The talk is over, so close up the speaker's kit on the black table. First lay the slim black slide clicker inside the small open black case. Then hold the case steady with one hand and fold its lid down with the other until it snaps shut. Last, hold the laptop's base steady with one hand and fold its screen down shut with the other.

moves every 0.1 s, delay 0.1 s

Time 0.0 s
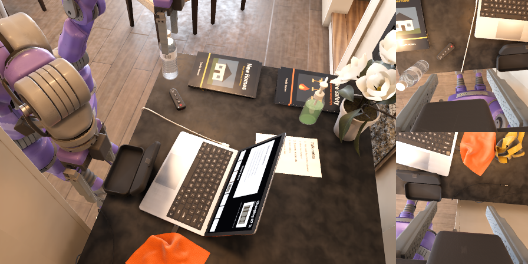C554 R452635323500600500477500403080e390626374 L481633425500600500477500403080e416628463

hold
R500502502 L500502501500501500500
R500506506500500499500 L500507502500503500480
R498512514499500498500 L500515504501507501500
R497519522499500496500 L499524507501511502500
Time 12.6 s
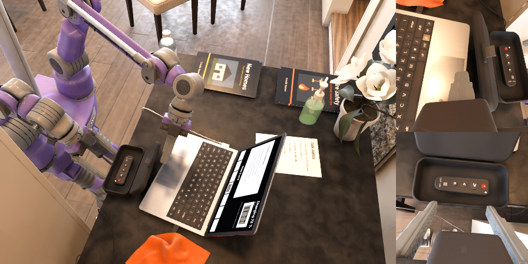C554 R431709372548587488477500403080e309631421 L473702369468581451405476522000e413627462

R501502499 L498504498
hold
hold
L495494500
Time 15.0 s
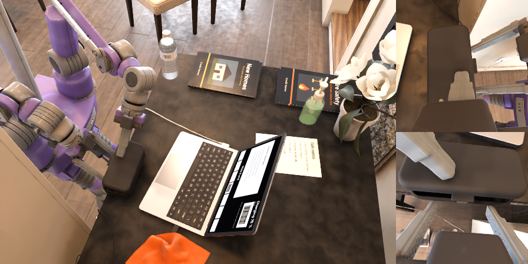C554 R430713373549587489478500403080e309631422 L440700375468581451405476522000e392617477

R501500500 L496505500
R501500500 L497504501
R502500500 L498504501
L499505500
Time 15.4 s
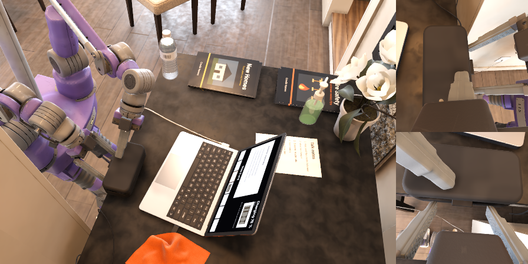C554 R431713372549587489478500403080e309631421 L439702376468581451405476522000e391617477

R501500500 L499505500
R501500499 L499504500
hold
hold
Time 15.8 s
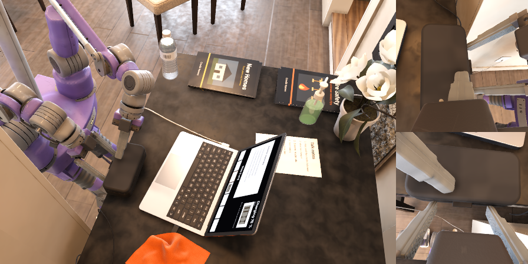C554 R431713372548587489478500403080e310630421 L438704376468581451405476522000e392617477

hold
R499497500 L500497500
R496494501 L501492501500500500500
R493487502500502501500 L507486502499500498500
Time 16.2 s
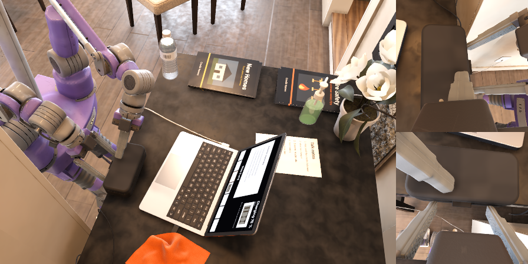C554 R431712372548587489478500402080e309631421 L438703376468581451405476522000e391617477

R492479501501503502460 L515482503498500495500
R500476498501503503460 L526483504497501492500
R509477494501504504460 L536486504495502489500
R521484489501505505460 L545491503494502486500
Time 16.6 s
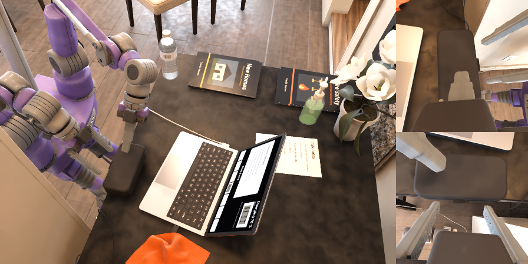C554 R429703372545589488474500404064e307633422 L447696377475582448404486524000e390616479

R529491485501505505460 L549494503494503485500
R533496483502504504460 L550495503493503484500
R535498482501504503472 L549495504493502483500
R535498482501504504500 L549495504493502483500
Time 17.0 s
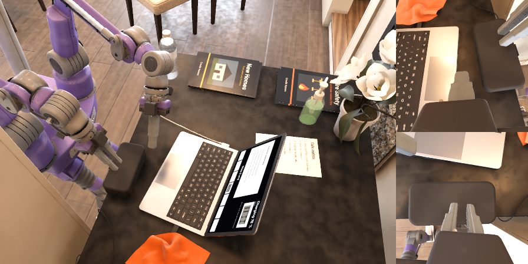C554 R442699365538592487467501406007e322622415 L468693378491580440405511528000e393617477

R535499483501504504500 L549495504493502484500
R533503483501503503500 L550495503493502484500
R529507486500502502500 L550494503493502483500
R523511489500502501500 L549493504493502483500
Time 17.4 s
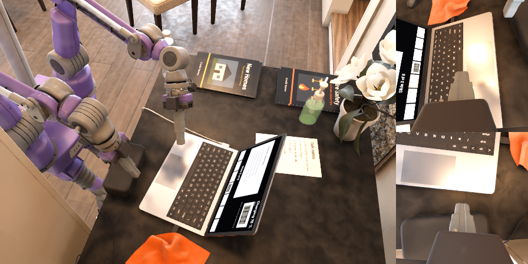C554 R457700358532594487462500407000e342616406 L490690380508573432412537529000e398618475

R518514493 L548493504493503483500
R512512495 L548494503493503484500
R507508497 L549494503493502484500
R503504499 L548493504493502483500
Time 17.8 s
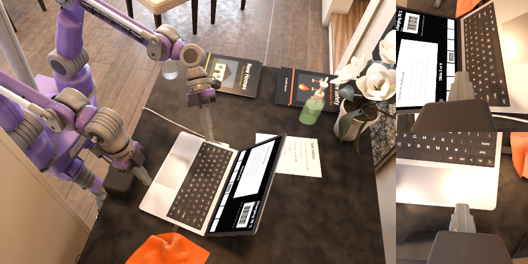C554 R464705354531594487461500408000e353614402 L512688381521562424425560528000e406622472

L547493504493502483500
L548493504493502484500
L548493504493502484500
L548493504492503484500
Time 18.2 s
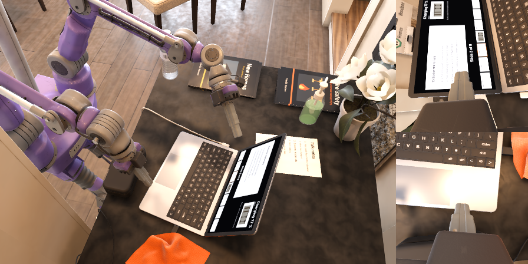C554 R464706354532594486461500408000e354614401 L533684382532546417443579523000e417628470

L547492504493503484500
L542493504494502485500
L535495503494501487500
L525496502495501491500
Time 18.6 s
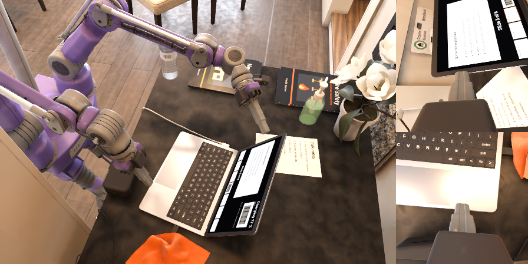C554 R464706354532594486461500408000e354614401 L552681384537530412463592516000e431638468

L515497501497501494500
L507499501499500497500
hold
hold
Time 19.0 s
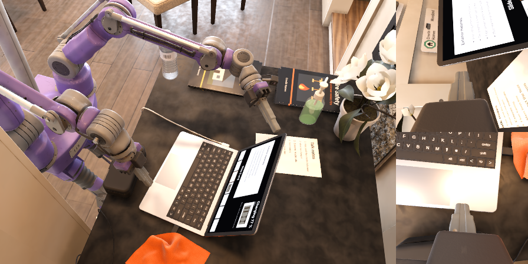C554 R464706354532594486461500408000e354614401 L558680385538524411470595513000e436643468

hold
R501503499 L502501495
R502507499 L504502489
R504511498 L507504482
R505513498 L509505476
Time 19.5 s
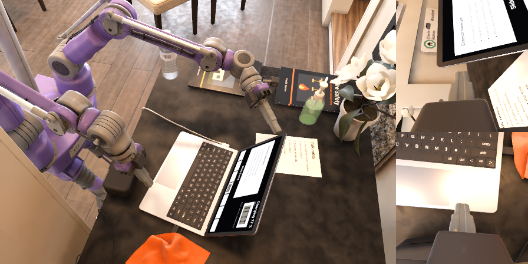C554 R464707354532594486461500408000e355614401 L559681382538524411470595513000e437645467

R504513498 L511506473
R502510499 L510506474
R500507500 L508504481
R500504500 L505502488
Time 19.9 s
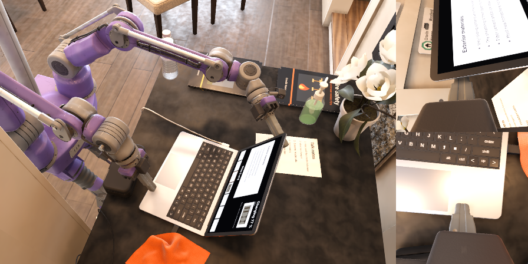C554 R466713353532594486461500408000e358614399 L563683371538524411470595513000e442653462

R500503500 L502501494
hold
hold
L494494503
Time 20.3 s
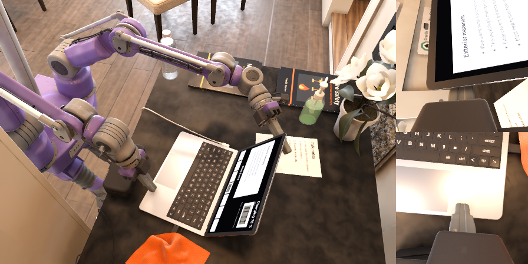C554 R466713353532594486461500408000e359614399 L564684368538524411470595513000e444656460

L487487505
L483484506
L482483506501500502500
L480483507504499506500
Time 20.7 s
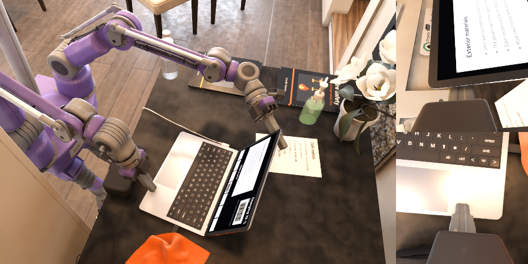C554 R466713353532594486461500408000e359615399 L560680370538524411470595512000e439649462

L478483507507498510500
L475483508508498513500
L473484509509498514500
L469486510509498515500
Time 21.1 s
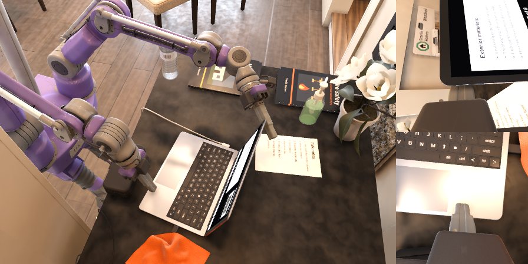C554 R466713353532594486461500408000e359615399 L551673374537536414458589519000e431639464

L464488511509498515500
L460492514510498516500
L456497515510498516500
L453503517510497516500
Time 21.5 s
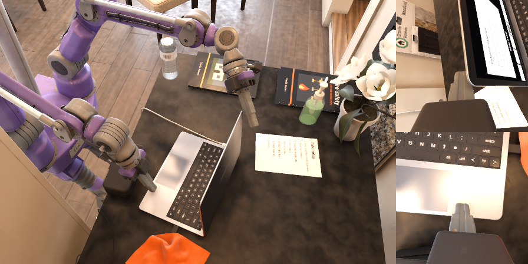C554 R466713353532594486461500408000e359614399 L537668380529555421439574529000e422631467

L453508518511497516500
L456514518511498516500
L460518516510498516500
L466520514510498516500
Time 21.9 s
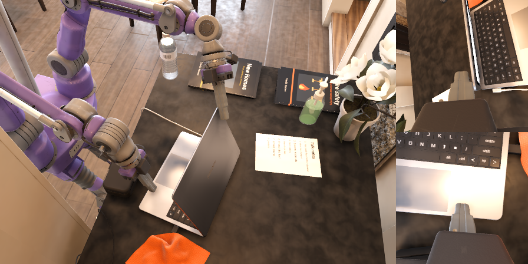C554 R466713353532594486461500408000e359614399 L517671388517571432423553536000e411624471

L471521512510498516500
L474522511510498515500
L476524510509498515500
L478526508508498513500
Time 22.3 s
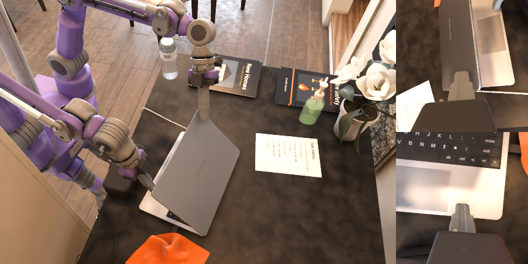C554 R466713353532594486461500408000e359615399 L503680394502583444412528539000e408622472

R499502501 L482526507506499509500
R497500501 L487522505503499505500
R494497503 L490517504
R487497506 L492514503
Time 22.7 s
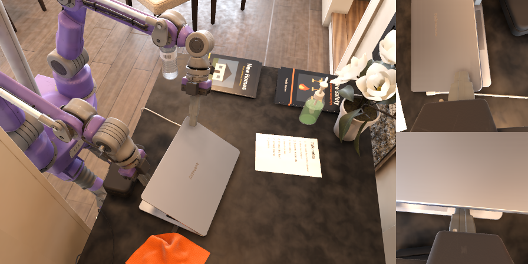C554 R466713353532594486461500408000e358615399 L496691397491587451408512538000e408622472

R482500507 L494514502
R487507505 L495514502
R495511502 L495514502
R502508499 L496514502
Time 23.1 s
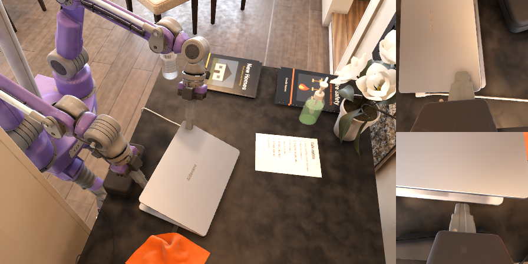C554 R460713356532594486461500408000e353614402 L493697398491587451408512538000e406622472

R505504498 L496515502
R504501498 L496516501
L497517501
L498516501
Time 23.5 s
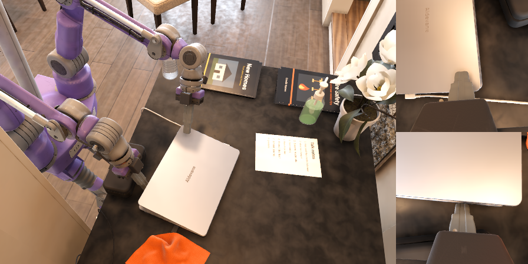C554 R461716356531594487461500408000e355614401 L491704399491587451408512538000e406622473

L499514501
L500512500
L500510500
hold
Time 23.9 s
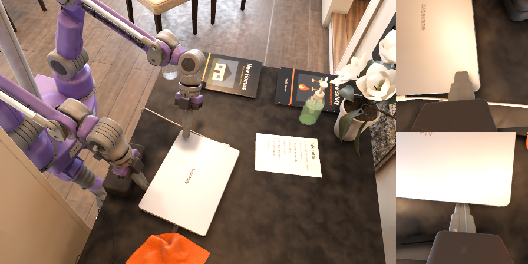C554 R461716356531594487461500408000e355614401 L490710399491587451408512538000e407622472

hold
R501496500 L501498500
R500491500500500500540 L501491500501500500540
R498483501500500500540 L500480501501500500540
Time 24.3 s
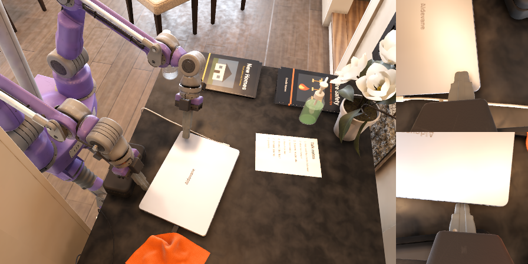C554 R461715356531594487461500408000e355614401 L490711399491587451408512538000e408622472

R495474502500500499540 L500472503500500500540
R494466503500500499540 L501466507500500500540
R495461502500500500540 L501463509500500500540
R496460501500500500540 L502464510500500500535
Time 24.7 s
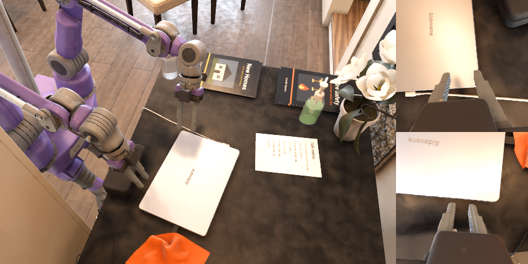C554 R459704356532594487461500408028e348615404 L490699401491587452408511539045e404621474

R497463501500500500538 L502467509
R498472501 L502475507
R499482501 L501484505
R500492500 L500492502
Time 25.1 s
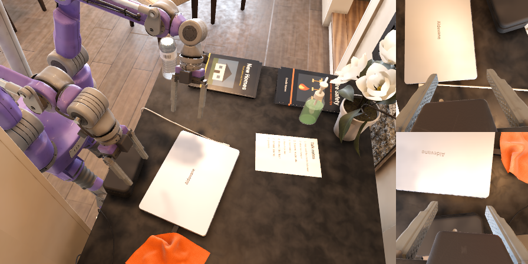C554 R457689357531594487461500408080e343615406 L491685405491587452408511539080e402619475

R500498500
hold
hold
hold
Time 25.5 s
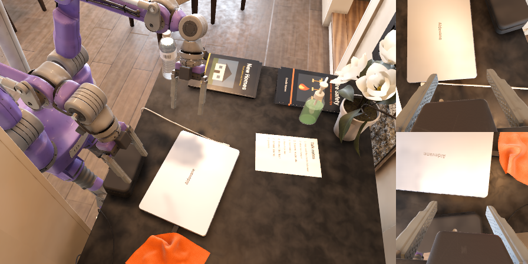C554 R457686357531594487461500408080e343616406 L491683405491587452408511539080e401619476

hold
hold
hold
hold
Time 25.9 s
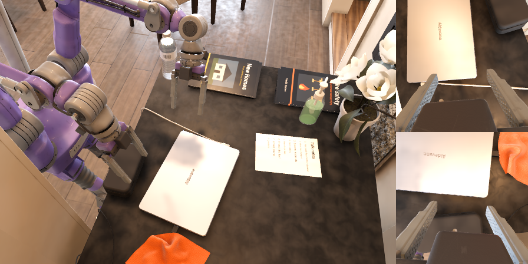C554 R457686357531594487461500408080e342616406 L491683405491587452408511539080e401619476

hold
hold
hold
hold
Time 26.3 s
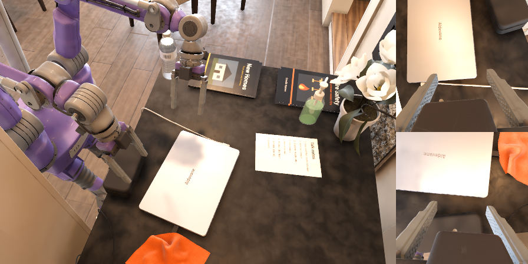C554 R457686357531594487461500408080e343616406 L491683405491587452408511539080e401619476

done
